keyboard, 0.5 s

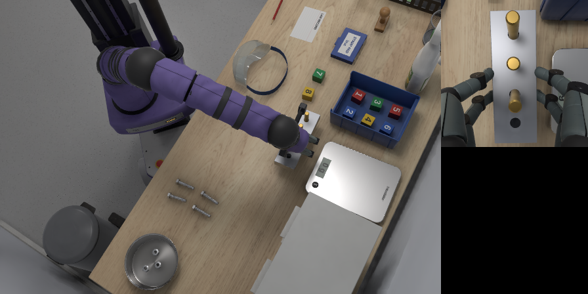R 31 1148 486, 15 94 30, 89 1 -46, 53, tips 18 -34 146, 18 35 146, -18 34 146, -18 -34 146. Camera 1213, -14 91 38, 99 16 0

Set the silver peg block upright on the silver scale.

> d55 r16 s63 k4 e37 j4 x15
